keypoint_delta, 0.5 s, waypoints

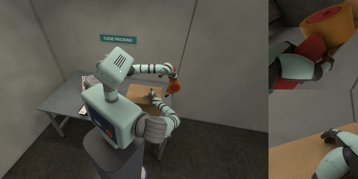R 123 835 941, -71 44 55, 59 -5 81, 81, tips 12 -32 89, 18 110 89, 4 111 90. L 338 615 937, 14 44 89, -83 -44 35, 0, tips 47 -42 87, 17 -36 74, 4 -28 67. Base. Camera 1157, 0 64 77, 100 0 0

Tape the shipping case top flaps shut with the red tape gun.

R501502498501501500501501500t491499496i500500501m494498500 L533584494490498501488502501t474472474i498499469m501491474 B500500500
